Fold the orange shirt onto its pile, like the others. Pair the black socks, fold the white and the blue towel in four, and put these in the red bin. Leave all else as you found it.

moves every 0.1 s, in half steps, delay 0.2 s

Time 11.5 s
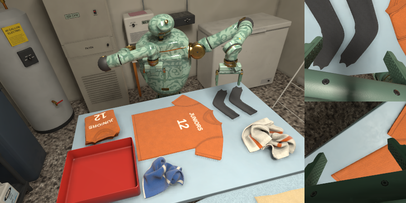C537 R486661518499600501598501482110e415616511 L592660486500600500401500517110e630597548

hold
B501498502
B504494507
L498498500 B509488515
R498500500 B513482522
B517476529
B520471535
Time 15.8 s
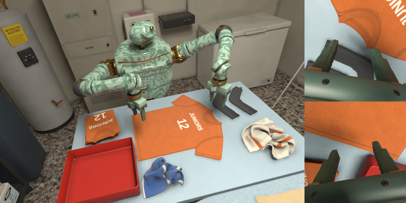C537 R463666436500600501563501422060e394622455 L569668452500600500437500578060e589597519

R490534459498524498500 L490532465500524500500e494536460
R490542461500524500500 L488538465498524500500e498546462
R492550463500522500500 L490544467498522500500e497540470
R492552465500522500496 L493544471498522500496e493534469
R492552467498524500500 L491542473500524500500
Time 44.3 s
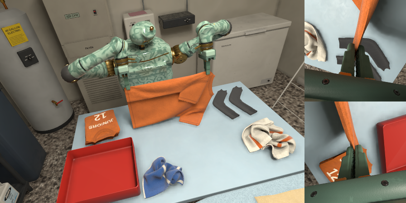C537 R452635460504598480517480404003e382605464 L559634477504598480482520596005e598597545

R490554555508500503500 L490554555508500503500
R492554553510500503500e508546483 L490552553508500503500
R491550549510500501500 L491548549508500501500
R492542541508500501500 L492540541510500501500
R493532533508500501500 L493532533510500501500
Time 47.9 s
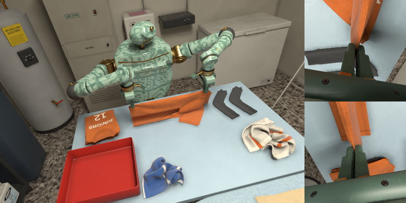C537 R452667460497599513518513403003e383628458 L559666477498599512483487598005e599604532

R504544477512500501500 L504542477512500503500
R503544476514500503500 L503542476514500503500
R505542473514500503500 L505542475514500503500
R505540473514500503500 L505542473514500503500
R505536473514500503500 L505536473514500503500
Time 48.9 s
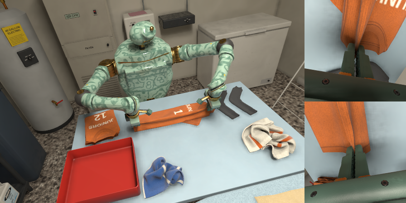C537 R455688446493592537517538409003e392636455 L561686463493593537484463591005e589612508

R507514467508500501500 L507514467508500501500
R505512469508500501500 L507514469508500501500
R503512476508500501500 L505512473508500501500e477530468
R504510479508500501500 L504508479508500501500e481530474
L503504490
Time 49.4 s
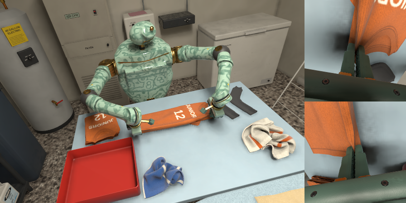C537 R456692437492589545516546413003e401636453 L563691454492589544485455588005e581618497

L500500496502500500500
hold
L500498502
R500500500 L500500502
hold
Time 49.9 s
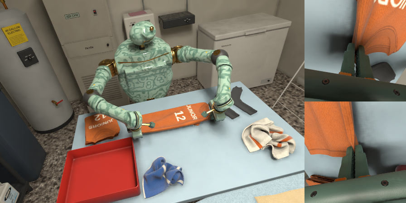C537 R457693436492588547516547413003e403636453 L563691453491588547485453587005e580620495

hold
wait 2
R500500496496500500500 L502500496496500498500
R501500492492500499500 L501500492492500497500
R503500488490500499500 L501500490490500497500
R503502488490500499500 L501502488490500499500
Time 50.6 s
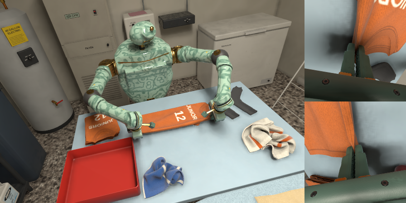C537 R457693435492589545516546413003e403636453 L563692452492589545485454588005e580620496

R503502488490500499500 L503502488490500499500
R501502490492500499500 L503502492490500497500
R500500496494500499500 L500500496
hold
hold
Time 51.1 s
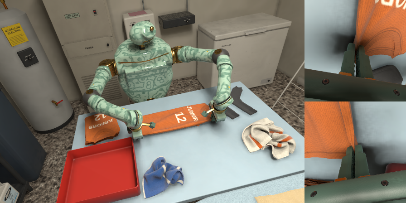C537 R458693432493592538516538409003e402636453 L564692449494593537484463591005e582619497

hold
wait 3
R500498500500500500521 L500498500500500500519
hold
hold
hold
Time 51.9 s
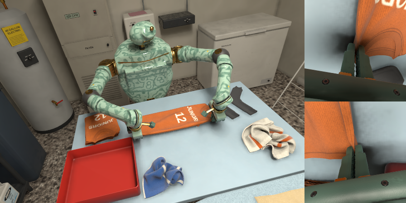C537 R458693432493593537517538409022e402636453 L564692449494593537484463591024e581619497

L500498502
R500492498 L502492498
R501482494 L501482494500498500503
R501468490500500500503 L501472488
R503460490500500500504 L503464486500500500500
R503458490 L503458488
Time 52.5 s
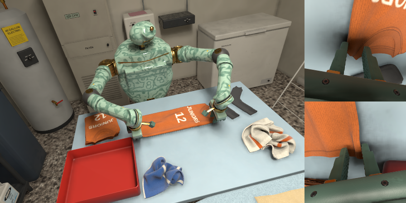C537 R458690430493593537516538409026e403634453 L564689448493593537483463591027e580618496

R503462492500504500503 L503458492498498500504e496486498
R504466496494516501500 L502460500494490497500e509482513
R506470497488528503503e482500502 L499460508489482495504
R508474501486536505500 L498458516487478493500
R514476503485538506503 L498456522487476493503
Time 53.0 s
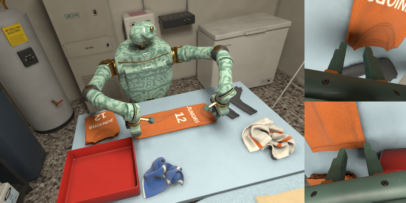C537 R459681428496594534506534406034e403630453 L565679446493594532476467591035e581613499

R521476504484538504500 L499454526487476493500
R524476503484536504503 L499454532485476494503
R527478505486536503500 L498454534487476493500
R527478505486536503504 L498456536487476493503
R527480505484538504500 L496458537487478493500
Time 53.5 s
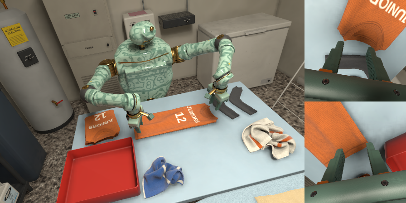C537 R464675429501598521473521406040e401630453 L564667453493598519455480587041e588603512

R527482505485538506503 L496460537487478493503
R525484505486538505500 L498464534487478493500
R523484504486538503503 L499468530487476493503e517490546
R519486504484536504500 L499472524487476493500
R512490503486534503500 L498476518487478493500
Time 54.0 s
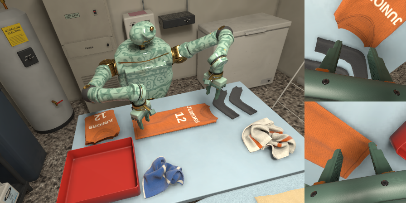C537 R471671430502600507442507419050e404629453 L564657462497600506437494577050e593598526

R506494503492522503500 L499486512494486497500
hold
L500500500500500500500
R500498500
hold
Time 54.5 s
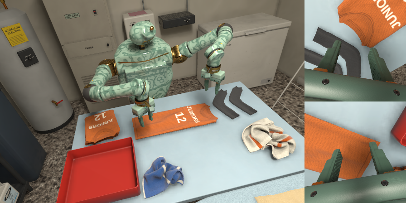C537 R473669430500600500429501429050e405629453 L564654464500600500429500570050e594597530

hold
L502498502
L507496505500496500500
L515494508498492500500
L524492514498486500500
L530490517498482500500
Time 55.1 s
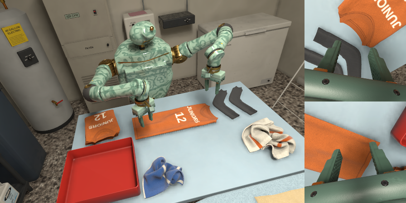C537 R473669430500600501430501429050e405628453 L564654465500600500428500569050e595597532

L537490522498478500500e510500535
L541490526496476500500e511500543
L544492532496472502500e513504551
Re502508500 L544494536496470504500e514512553
L542498538497466506500e516520555
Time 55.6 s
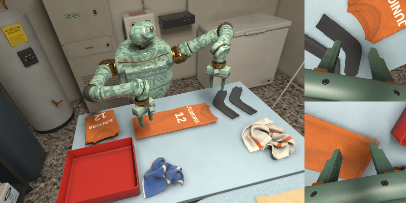C537 R473669430500600501430501429050e405628453 L574652470499600497416501554050e598598542

L540502538497466508500e516526557
L534508541497466512500e516532557
L526514539498466516500e516540555
L516520535498466518500e515548549
L505526530498468520500e516562539
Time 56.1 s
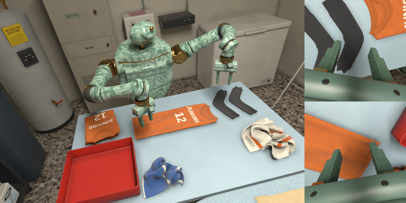C537 R473669430500600501430501429050e406629453 L584653480492599492404494527050e603606557

L492530523498472522500e515568529
L481530514501476524500
L466532506503480524500e511568505
Re500502500 L453530497503486524500e509570491
L441526490503490524500e507568475
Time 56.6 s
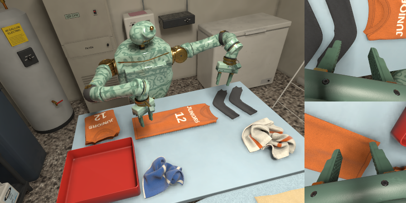C537 R473669430500600501430501429050e406629453 L583660486474596486403474501050e606624564

L430518483504494522500e506564463
L423514478506500519500e503558449
L417504475506504515500e499544438
L413500479505508510500e495534430
L411494479506510503500e492524420
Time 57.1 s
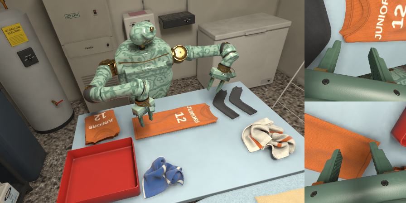C537 R473669430500600500430501429050e406629453 L566666481457589489410456494050e607639553

L414490483506512499500e490508421
L416486487506512495500e485494417
L423484492503512492500e484482425
L431484497503512486500e480470426
L442486500502510482500e479460434
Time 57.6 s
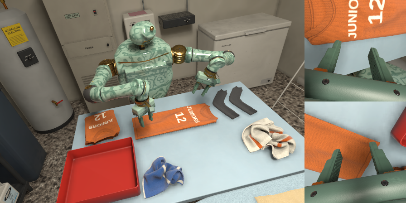C537 R473669430500600501430501429050e406630453 L543664477456590498410456500050e604641532

L448486501502510480500e475454436
L458488504500508478500e474454444
L466490506499506476500e475450452
L475492507497504476500e476448462
L483492506498502478500e477450470
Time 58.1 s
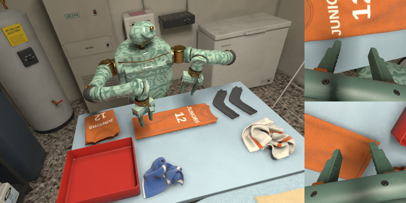C537 R473669430500600501430501429050e406630453 L529661477474596503404473507050e598629516

L488492505498500480500e477454476
L492492505498500482500e480458482
L496494504496500482500e482464486
L498496502497500486500
L498496502497498490500
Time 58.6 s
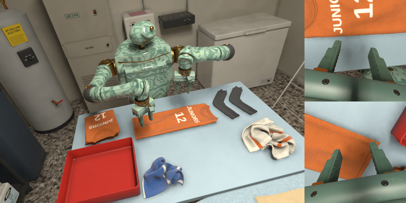C537 R473669430500600501430501429050e406630453 L525660478492600502401492509050e592617510

L500496502499498492500e494482497
Le494484499
hold
hold
hold
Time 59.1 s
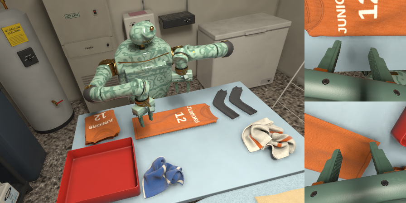C537 R473669430500600501430501429050e406630453 L525659478500600500400500508050e590613508

hold
R519506510498514500500 L488510501498494500500
R542514518500528500500 L478522498498490500500
R559518524500532500500 L470532499500486500500
R569520525500534500500 L464536498500486500500
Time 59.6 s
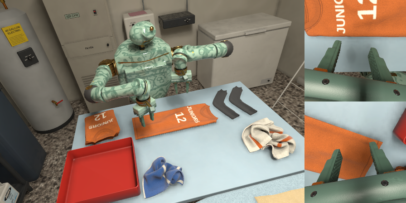C537 R477671432500600500423500436050e409631453 L523661478500600500400500504050e589614507

R575524528500534500500 L458538498500486500500
R578524530500534500500e569508509 L457540496500486502500
R576526530500532500500 L459542496498486502500
R571526529498532500500 L464542498498486502500
R561526524498532500500 L470540499498486500500
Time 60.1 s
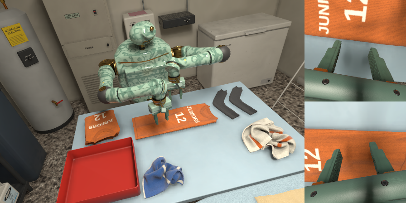C537 R496677439500600500407500462050e427634454 L513672476500600500400500491050e582617498

R548524519500532498500e544510513 L476536499500488500500
R536524514500520498500 L482534500500492502500
R527526509 L490532499
R523526508 L494532499
R519524506 L494528499
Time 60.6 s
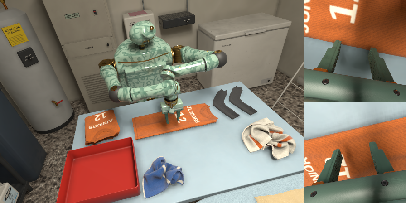C537 R508684443500600500402500482050e438638458 L507682476500600500402500482050e577622493

R513522507 L494524501
R511518505 L496518502e498522496
L498510502
R502502502
hold
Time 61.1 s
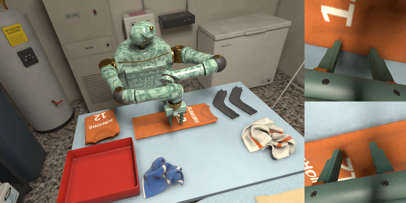C537 R512689444500600500402500482050e441641460 L506688476500600500402500482050e576627492

hold
R500502500 L500502500
R500506500 L500506500
R498510502 L498508500
R498510502 L498510500
R500510500 L500510502
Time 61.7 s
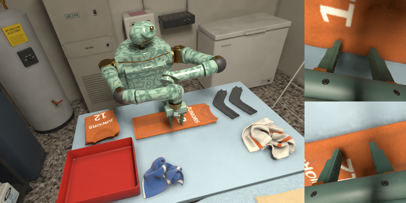C537 R512690444500600500402500482050e441642460 L506689476500600500402500482050e576628491

R500510500 L500510502
R500510502 L500510502
R498510502 L498510500
R500512502 L498510500
R500512500 L500510500
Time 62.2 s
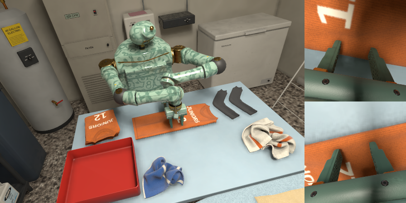C537 R512693444500600500402500482050e441644460 L506692476500600500402500482050e576630491

R500508500 L500508500
hold
hold
hold
R500500502 L500500502
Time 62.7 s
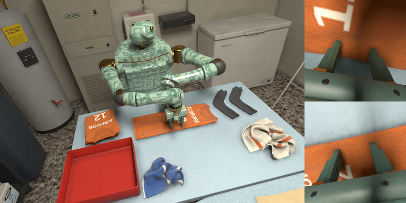C537 R512695444500600500402500482050e441645460 L506694475500600500402500482050e576632491

R500502502 L500502502
R498504502 L500504502
R498506500 L500504502
R500506500 L498504500
R500506500 L498504500
L500504500
L500506500
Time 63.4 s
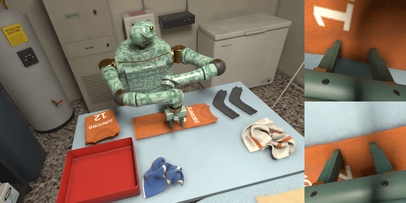C537 R512696444500600500402500482050e441646460 L506695476500600500402500482050e576632491

hold
hold
hold
R500504500500502500490 L500504502500500500490
R500504500500502500490 L500504502500500500490
R500504500500500500490 L500502500500500500490
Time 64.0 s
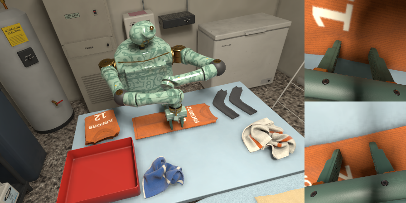C537 R512696444500600500402500482050e441646460 L506696476500600500402500482048e576633491

R498506502500500500497 L500504500
L500504500500500500497
R500504500
R500504500500500502490 L500504500500500500490
R500506500500500502490
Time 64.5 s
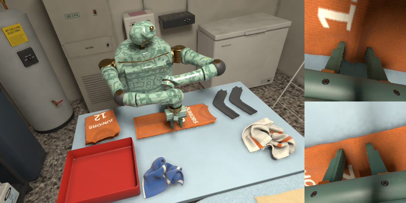C537 R512696444500600499402500482038e441646460 L506696475500600499402500482036e576633491

R500506500500500500497
hold
R498504500
hold
R500506500502500500490 L500504502500500500490
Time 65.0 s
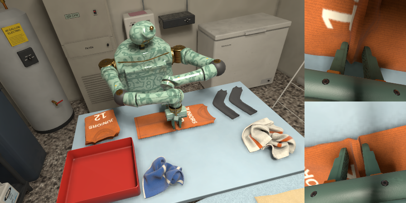C537 R512696444500600499402500482026e441645460 L506696475500600499402500482026e576633491

L500504502500500500490
R500504500500500500497 L502504502500500500490
hold
R498506500 L500504500502500500493
hold
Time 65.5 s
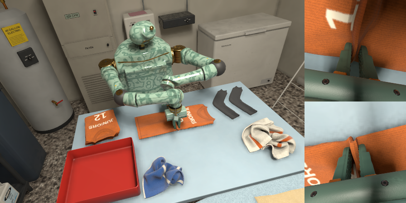C537 R512696444500600500402500482014e441646460 L506696476500600499402500483014e576633491

L500504500500500500506
hold
hold
L500504502
R500504500500500502493 L500504502502500500493
R500504500500500502493 L500504502502500500493
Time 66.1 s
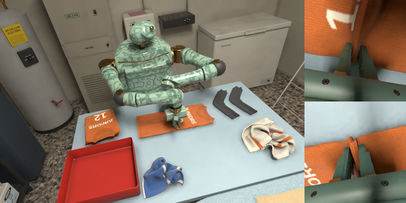C537 R512696444500600499402500482015e441646460 L506696475500600499402500483014e576633491

R500506500
hold
hold
L500504500500500500500
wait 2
L500506502
hold
L500504500
hold
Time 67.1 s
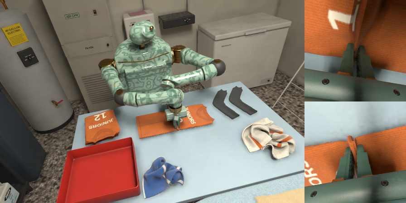C537 R512696444500600499402500482008e441645460 L506696475500600499402500483007e576633491

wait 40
R498496500 L502496502
R498488500 L502488502
R500478500e497476494 L500478502
R500470502e497470494 L500472502500498500500
R498466502502502500500 L500468502
R500464502 L500466500
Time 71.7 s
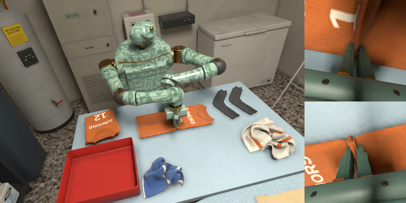C537 R512693444500600499402499482008e441641459 L506692476500600500402500482007e577630491

R500462500 L500462500502502500500
R498460500500502498500 L500460500
R498456502500504500500 L500456502500504498500
R496452502500504500500 L498454502500504498500
R498448502500504500500 L500450502500504500500
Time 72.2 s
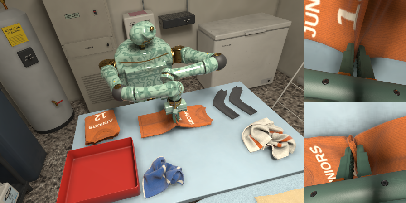C537 R511682444500600500401500484008e441635459 L506682476500600500401500483007e576622492

R496446500500504500500 L500448500500504500500
R496444500 L500444500
R496442500500504500500 L498444500500504500500e499470508
R496440500 L498442500
R496442502500504500500 L500444500502504498500
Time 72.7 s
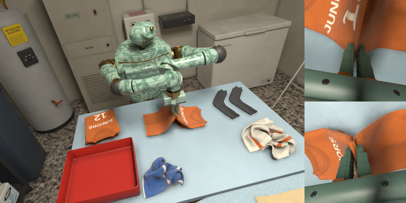C537 R510668444500600500401500487008e441625459 L506667476500600500401500487007e576612494

R494442501500504500500 L500444502
R492444501500504500500 L500446502500504500500
R494446501 L500448500
R494452501500504500500 L500452500500504500500
R494454501 L498454500
